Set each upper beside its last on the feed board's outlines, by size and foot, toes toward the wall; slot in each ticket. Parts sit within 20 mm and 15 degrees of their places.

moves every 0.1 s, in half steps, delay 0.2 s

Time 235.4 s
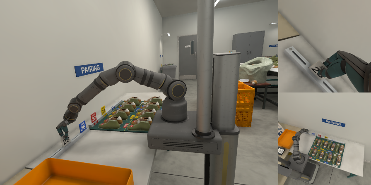C514 R388602425500600500403500526001t513531605i518544606m503546606e483518419

R500468502
R500456502
R503446503
R511444502
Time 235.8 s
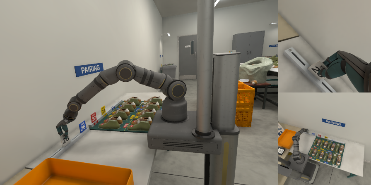C514 R388600425500600500403500526001t513532605i518545606m503546605e483517419

R519446502
R532452503
R540460505
R540470513500500502500
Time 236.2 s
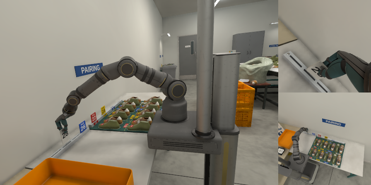C514 R389592425500600500403500526001t513532605i518545606m503546605e486512419

R535478524
R526486537501500504500
R520492547501500504500
R512498542501500504500
